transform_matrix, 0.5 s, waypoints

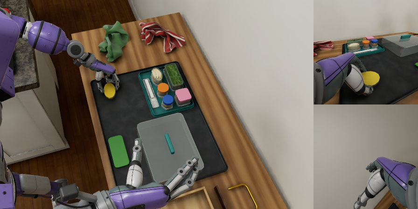R 461 -208 1378, 65 75 -13, 76 -64 7, 96, tips 15 -12 123, 21 106 124, 4 106 125, -13 107 122. L 422 325 891, -3 -52 -85, -100 6 -1, 29, tips 15 -15 124, 16 -75 126, 7 -44 65, -10 -41 57. Base. Camera 361 -395 1897, 20 49 -85, 95 -32 4
right matrix: 0.031 0.763 0.645 0.461 0.148 -0.642 0.752 -0.208 0.988 0.072 -0.133 1.378; gripper: 0.096; thumb: 0.015 -0.012 0.123; index: 0.021 0.106 0.124; middle: 0.004 0.106 0.125; ring: -0.013 0.107 0.122
left matrix: -0.057 -0.998 -0.029 0.422 -0.853 0.063 -0.519 0.325 0.520 -0.005 -0.854 0.891; gripper: 0.029; thumb: 0.015 -0.015 0.124; index: 0.016 -0.075 0.126; middle: 0.007 -0.044 0.065; ring: -0.010 -0.041 0.057
base: 0.000 0.000 0.000

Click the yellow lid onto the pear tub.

right matrix: 0.032 0.763 0.645 0.461 0.148 -0.642 0.752 -0.208 0.988 0.072 -0.133 1.378
left matrix: -0.012 -1.000 0.008 0.532 -0.857 0.006 -0.515 0.328 0.515 -0.013 -0.857 0.929; gripper: 0.014; thumb: 0.016 -0.033 0.121; index: 0.017 -0.057 0.122; middle: 0.007 -0.045 0.063; ring: -0.011 -0.043 0.056
